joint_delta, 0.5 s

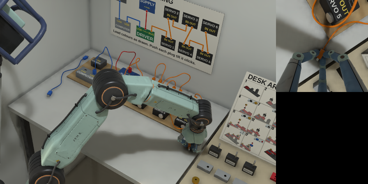R joints 43 21 88 29 59 4, 459 -315 15, 24 14 -96, 48 -88 -1, 9, tips 0 -16 146, 8 7 144, -8 7 144. Torso joints 55. Base. Camera -564 -673 1152, 66 40 -64, 56 -83 5

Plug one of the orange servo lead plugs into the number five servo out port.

R499500501499499502507t500495500i504502500m496502500 B500500500
